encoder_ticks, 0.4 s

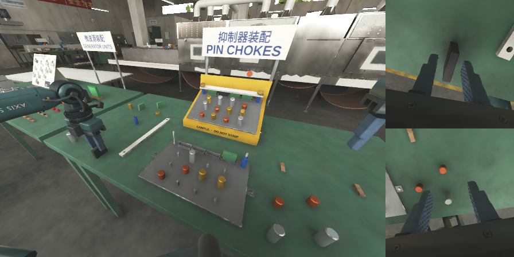R joints 141 70 -109 113 -62 111 62, 340 -330 1054, 0 0 -100, -29 -96 0, 50. L joints 116 70 -115 96 -81 89 11, 446 408 894, 0 1 -100, -24 -97 0, 34. Torso joints 280. Base. Head 6 34. Camera 117 9 1226, 82 8 -57, 10 -99 0
3655,2846,812,3332,1342,3310,2756,50,3370,2842,745,3145,1121,3066,2172,34,280,0,0,2048,2114,2440

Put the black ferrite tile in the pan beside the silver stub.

3655,2846,812,3332,1342,3310,2756,50,3364,2844,744,3147,1117,3057,2173,0,280,0,0,2048,2114,2440
